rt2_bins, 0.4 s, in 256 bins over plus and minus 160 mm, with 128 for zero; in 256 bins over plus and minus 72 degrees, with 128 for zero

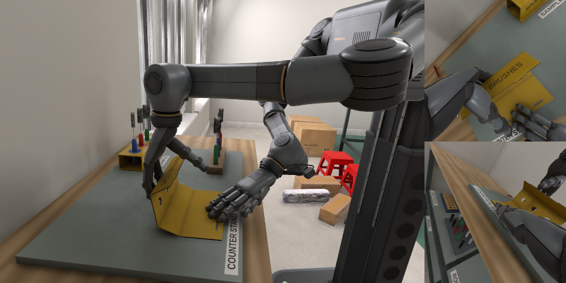R 433 198 -13, 17 17 -97, 88 41 23, 28, tips 58 103 74, 33 142 97, 6 153 101, -22 145 96. L 598 205 110, -57 12 -81, -80 16 58, 96, tips 17 13 122, 30 -112 121, 6 -110 123, -19 -115 118. Base. Camera 592 757 390, -10 -94 -32, -99 10 4

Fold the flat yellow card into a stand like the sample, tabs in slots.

0 128 128 128 128 128 128 220 128 128 128 128 128 128 128 127 129 128 128 128 104 133 150 126 115 128 0 128 128 128 128 128 128 128 134 130 128 128 128 128 128 128
